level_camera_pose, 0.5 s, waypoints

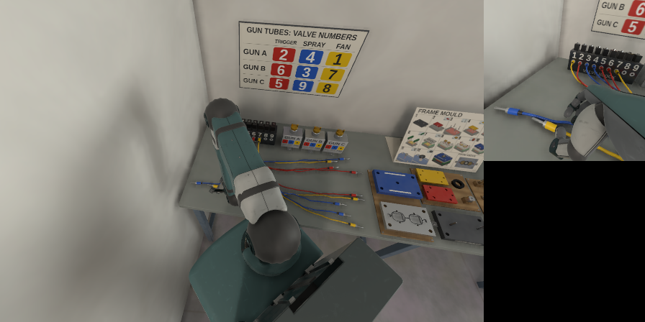R -114 920 494, -51 85 13, 23 0 97, 12, tips 17 27 106, 17 66 108, 6 43 74. Base. Head -37 55. Camera 953, 0 82 57, 100 0 0
R471730374449585513523500597012t500500500i500500500m500500500 B500500500 E500500

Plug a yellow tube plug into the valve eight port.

R466735374450586509517500599012
